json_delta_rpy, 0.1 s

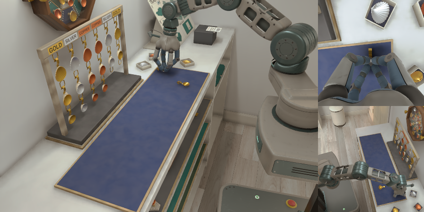R 574 -371 37, 11 8 -99, -85 -51 -14, 12, tips 0 -16 156, 15 0 155, 0 15 155, -15 0 156. Base. Camera 287 772 631, 22 -79 -57, -97 -26 -2

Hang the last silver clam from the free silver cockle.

{"arm": {"position": {"x": 4.3, "y": 10.1, "z": 8.3}, "rotation": {"roll": -0.6, "pitch": -3.0, "yaw": 0.5}, "grip": 0.00}}
